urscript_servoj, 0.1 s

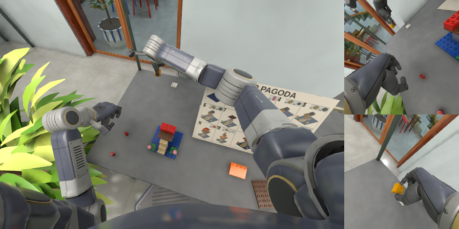R joints -1 71 -72 46 33 -68 58, 684 -3 112, 0 0 -100, 99 -13 0, 15, tips 16 25 124, 16 66 125, 7 45 63, -10 43 56, -22 42 50. L joints 65 8 -55 117 28 -88 -30, 425 201 86, 2 0 -100, -87 48 -2, 12, tips 18 -27 107, 17 -66 108, 6 -43 74, -10 -40 66, -21 -39 59. Torso joints 538. Base. Camera 104 -8 643, 50 -6 -86, -12 -99 0
servoj([-0.0153, 1.2446, -1.2588, 0.8081, 0.5816, -1.1825, 1.0177]) # right
rq_move(214) # right
set_thumb([0.016, 0.025, 0.124]) # right
set_index([0.016, 0.066, 0.125]) # right
set_middle([0.007, 0.045, 0.063]) # right
set_ring([-0.010, 0.043, 0.056]) # right
set_little([-0.022, 0.042, 0.050]) # right
servoj([1.1323, 0.1391, -0.9560, 2.0392, 0.4920, -1.5381, -0.5251]) # left
rq_move(222) # left
set_thumb([0.018, -0.027, 0.107]) # left
set_index([0.017, -0.066, 0.108]) # left
set_middle([0.006, -0.043, 0.074]) # left
set_ring([-0.010, -0.040, 0.066]) # left
set_little([-0.021, -0.039, 0.059]) # left
set_torso([0.538])
set_base([0.000, 0.000, 0.0000])

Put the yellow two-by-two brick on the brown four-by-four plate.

servoj([-0.0047, 1.2432, -1.2624, 0.8386, 0.5742, -1.1979, 1.0308]) # right
rq_move(253) # right
set_thumb([0.019, 0.048, 0.117]) # right
set_index([0.019, 0.043, 0.117]) # right
set_ring([-0.010, 0.042, 0.056]) # right
servoj([1.1437, 0.1223, -0.9529, 2.0554, 0.4886, -1.5470, -0.5397]) # left
set_little([-0.022, -0.039, 0.059]) # left
set_base([-0.026, 0.009, -0.0308])
